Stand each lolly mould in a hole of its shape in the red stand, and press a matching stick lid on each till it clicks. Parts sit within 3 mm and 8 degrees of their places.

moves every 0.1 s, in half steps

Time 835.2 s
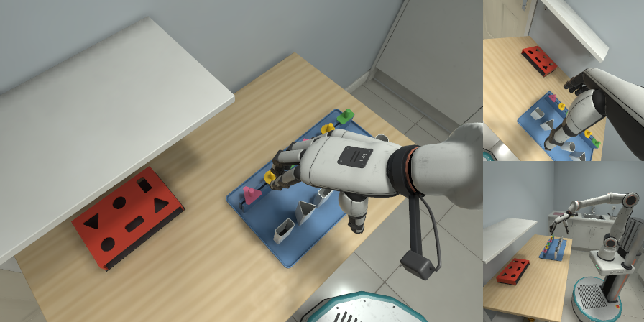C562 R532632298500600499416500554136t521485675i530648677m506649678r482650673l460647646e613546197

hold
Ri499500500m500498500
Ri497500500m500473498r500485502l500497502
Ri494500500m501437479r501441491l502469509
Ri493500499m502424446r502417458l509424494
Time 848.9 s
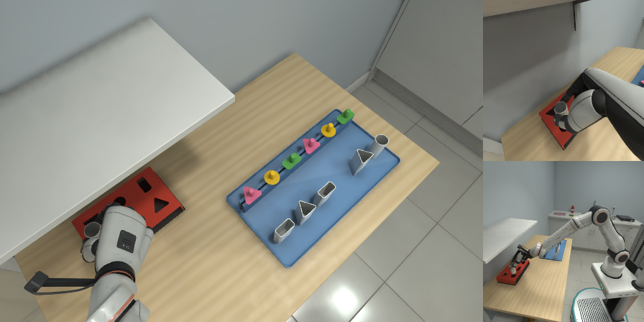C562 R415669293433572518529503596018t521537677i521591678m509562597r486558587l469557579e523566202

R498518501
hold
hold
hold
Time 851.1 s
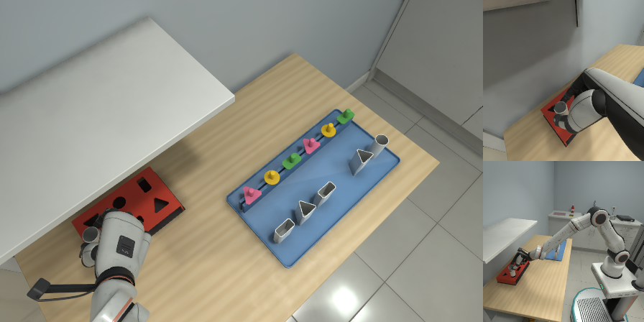C562 R413672292432571518528503596018t521537677i521591678m509562597r486558587l469557579e522567202

R502510499
R502510499
R502510499
R502508499
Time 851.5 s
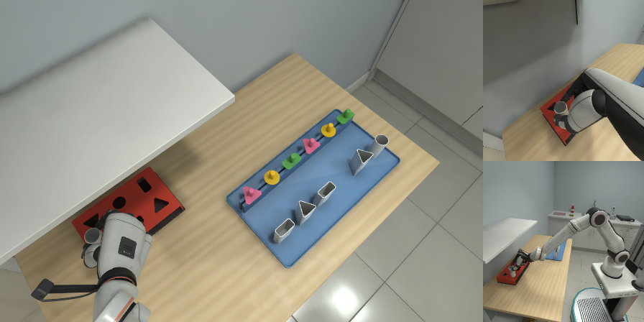C562 R413674292432571518528503596018t521537677i521591678m509562597r486558587l469557579e521568203

R502504499
hold
hold
hold
R501522498
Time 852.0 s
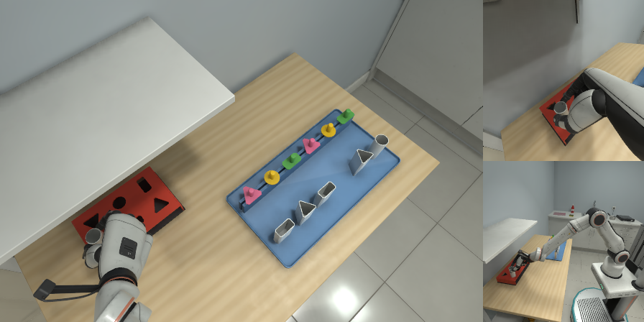C562 R413675292432571518528503596018t521537677i521591678m509562597r486558587l469557579e520569203

R501546498
R502550499
R502534499
R504516499
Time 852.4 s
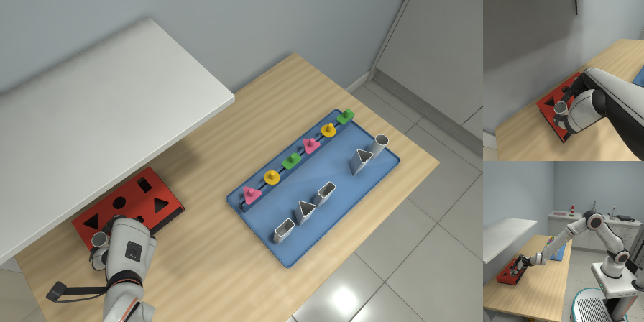C562 R413684292432571518528503596018t521537677i521591678m509562597r486558587l469557579e517573206

hold
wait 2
Rt499504499
Rt500501500i500499500
Rt500499500i500501500
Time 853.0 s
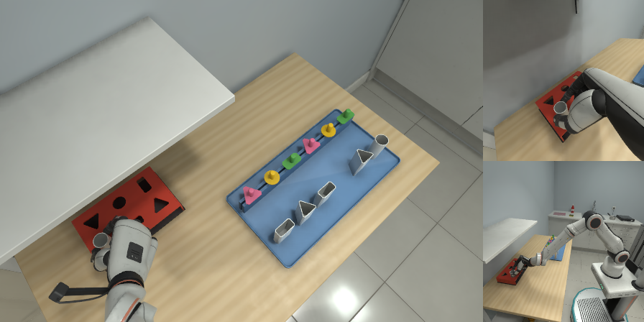C562 R413685292432571518528503596020t521536677i522592678m509562597r486558587l469557579e517573206

Rt500499500i500501500
Rt500498500i500502500
Rt500498500i500503500
Rt500495500i500507500m500500501r500500501l500500501
Rt500496500i499507500m500500503r500500503l500500502
Rt500498500l501498504
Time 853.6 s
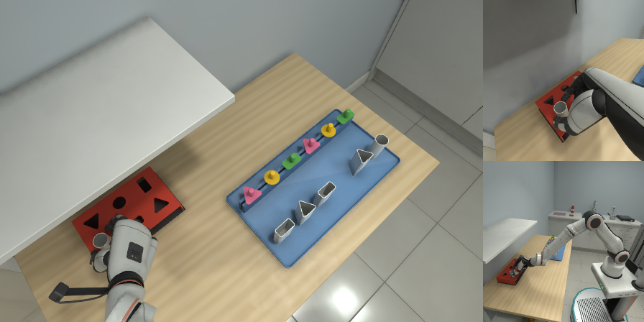C562 R413685291432571518528503596028t521531677i521599678m509562599r486558589l469557580e517573206

Ri500502500m500500503r500500503l501498504
R502496499m500500503r500500503l501499503
R502494499m500500503r500500503
R502492499m500500503r500500503l500500501
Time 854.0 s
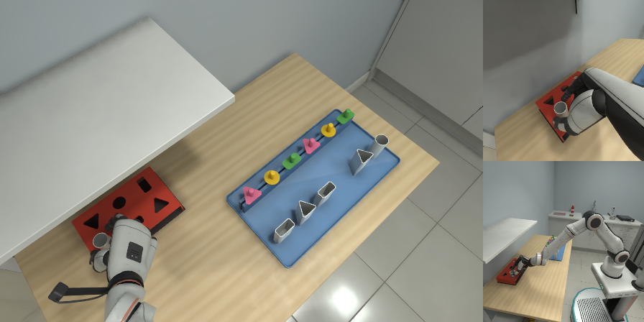C562 R413684292432571518528503596029t521531677i522601678m509562603r486557592l470555584e517573206

R504478499m500500503
R511462501501498502500
R538454504502494501500
R568458505503488503500
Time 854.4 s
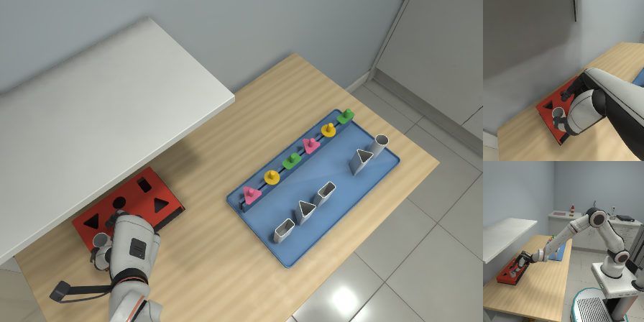C562 R418677292431570517525502597029t521531677i522601678m509562605r486557594l469555584e521568204

R576472507502486506500
R570488506500488506500
R561498504499488504500
R561496504502488506500
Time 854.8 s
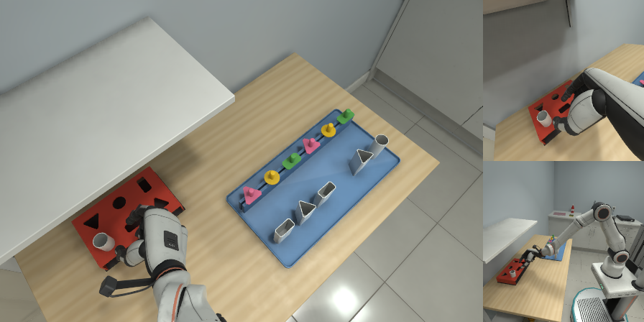C562 R433674293427567510516502599029t521531677i522601678m509562605r486557594l469555584e532562204

R562496506502488506500
R564496506500488506500
R564496506500488506500
R570496506500486508500
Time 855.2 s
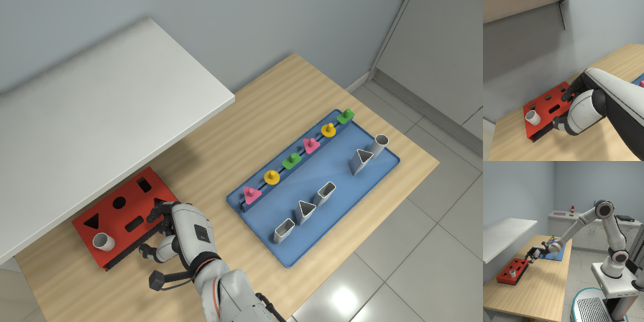C562 R446674294423564505507502600029t521531677i522601678m509562605r486557594l469555584e540559206

R577494508500486508500
R586494510500484508500
R592494513501482510500
R604494516500480508500
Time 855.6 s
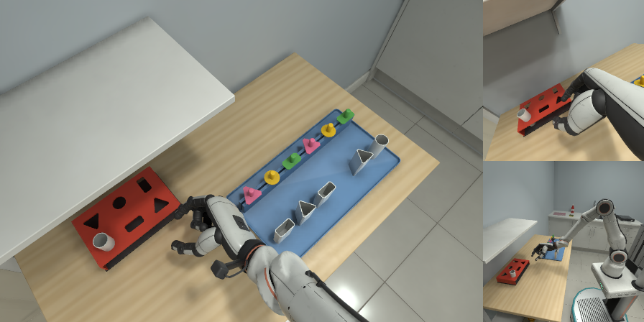C562 R465672296419558496496501600029t521531677i522601678m509562605r486557594l469555584e549557209

R608494519500478508500
R605494522500476506500
R602494525499476504500
R605492530498478501500
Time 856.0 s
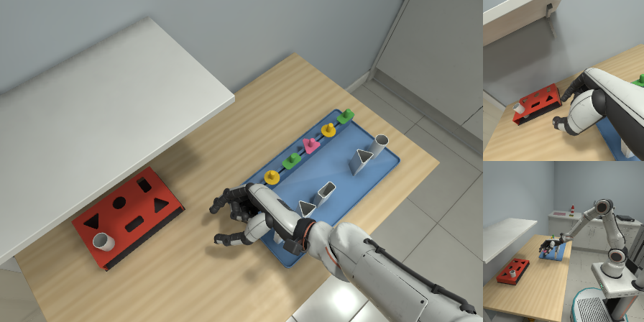C562 R488671300419555482479501598029t521531677i522601678m509562605r486557594l469555584e561558215

R603490530499478498500
R600490533501478498500
R601490537503476495500
R598490540504476493500
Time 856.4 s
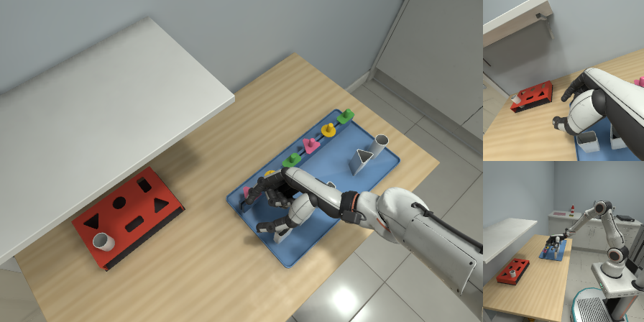C562 R510669307424557470463501593029t521531677i522601678m509562605r486557594l469555584e571562222

R596488543506476490500
R594488543508478490500
R592488544508478490500
R593490546507476488500
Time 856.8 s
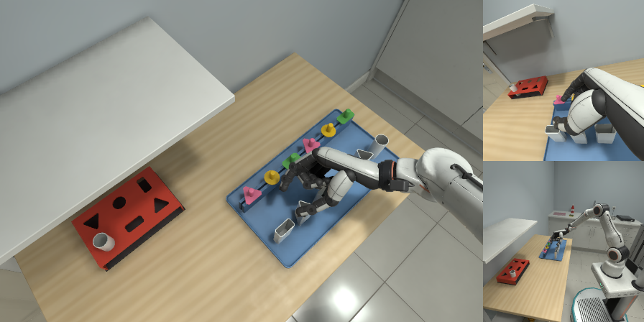C562 R531667315435564460448500586029t521531677i522601678m509562605r486557594l469555584e579568230

R593494546508476490500
R587504545508478492500
R579520541507480494500
R563532533503484495500
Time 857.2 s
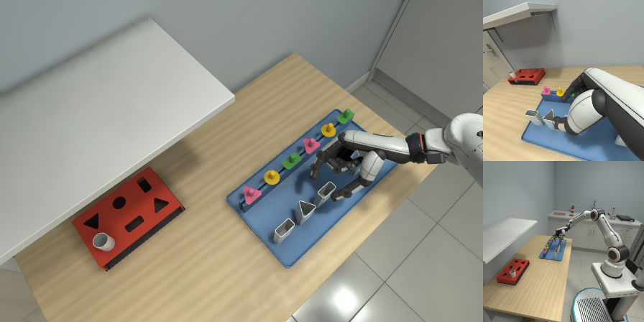C562 R550670324445570454435500576029t521531677i522601678m509562605r486557594l469555584e587581240

R534536518501492498500
R510528508502496499500
R500512500
hold
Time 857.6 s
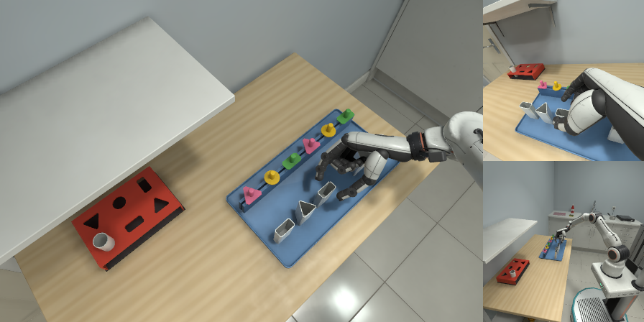C562 R554676326447570452433500574029t521531677i522601678m509562605r486557594l469555584e590588244

hold
hold
hold
R497500497
hold
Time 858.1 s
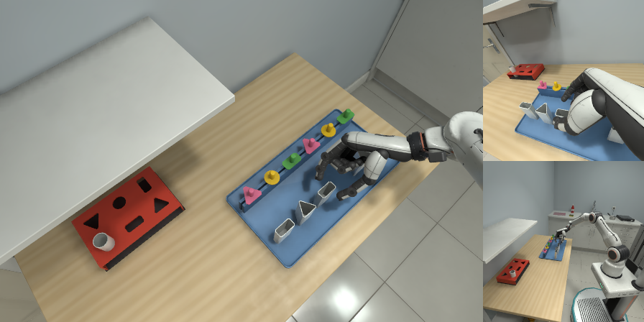C562 R553676326447571453433500574029t521531677i522601678m509562605r486557594l469555584e590588244

R497498497
hold
hold
R500512500500502500500t501502500i500498500
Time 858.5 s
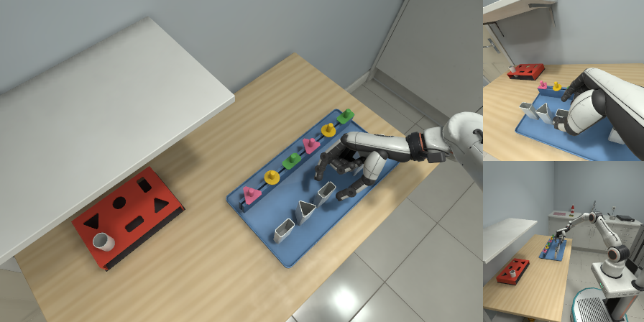C562 R553676326447571453433500574028t521532677i522601678m509562605r486557594l469555584e589587244

R502526499t501505500i500494500
R502536499t500505500
R500534500t500505500i500494500
R499530498t500504500i500494500
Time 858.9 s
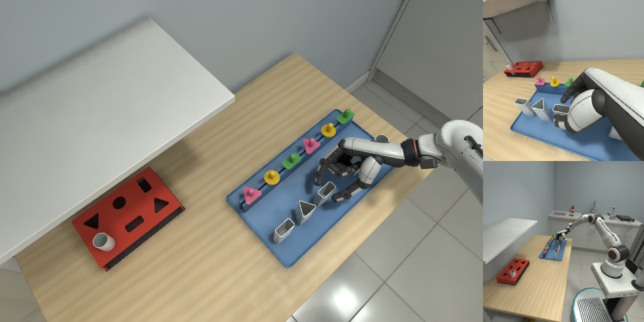C562 R553683326447570453434500575019t522538677i522594678m509562605r486557594l469555584e590591246

R499520498t500504500i500494500
R499510498t500504500i500494500
Rt499504500i500494500
Rt500504500i501494500
